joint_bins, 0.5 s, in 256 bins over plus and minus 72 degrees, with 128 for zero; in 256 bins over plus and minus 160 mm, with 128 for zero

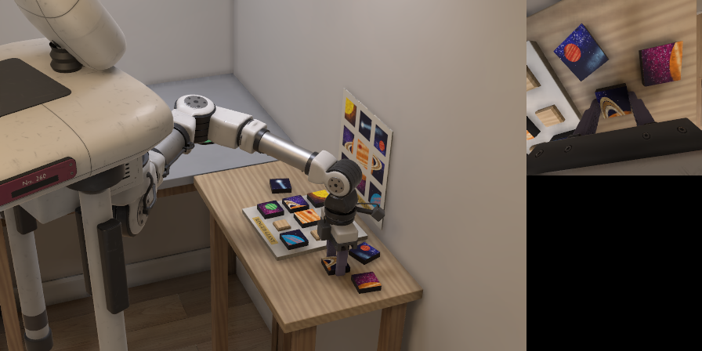R joints -33 93 99 107 90 81 -46, 697 -159 14, 0 1 -100, -45 -89 -1, 49. Torso joints 603. Camera -448 -1127 1126, 59 62 -51, 73 -68 2

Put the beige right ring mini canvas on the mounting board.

128 130 126 128 126 129 128 105 128
